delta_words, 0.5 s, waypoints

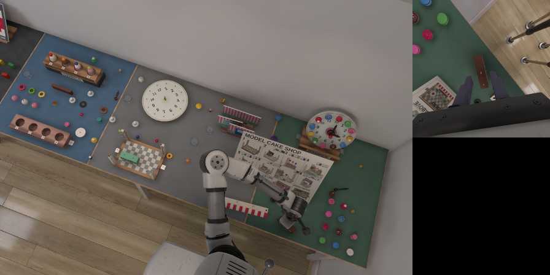R 412 1545 199, 12 98 -13, -73 0 -68, 37. Base. Camera 1643, 3 94 35, 100 -3 0

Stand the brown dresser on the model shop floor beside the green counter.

R right 2 down 44 near 3 cw 1
